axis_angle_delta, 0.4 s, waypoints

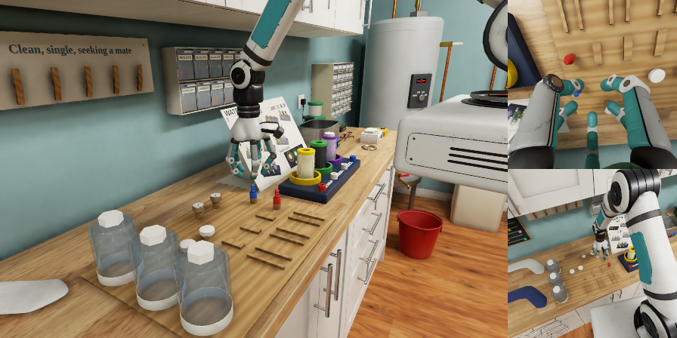R 585 74 132, 0 0 -100, 78 62 0, 52, tips 0 -34 147, 32 -10 147, 20 27 147, -20 27 146, -32 -11 147. Base. Camera 20 645 416, 66 -68 -33, -72 -69 -3

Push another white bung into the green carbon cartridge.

position: -1.0 15.3 -4.0; rotation: -0.11 0.12 -0.99 0.5; gripper: 5.2; thumb: 0.0 0.0 0.0; index: 0.0 0.0 0.0; middle: 0.0 0.0 0.0; ring: 0.0 0.0 0.0; little: 0.0 0.0 0.0
base: 0.0 0.0 0.0
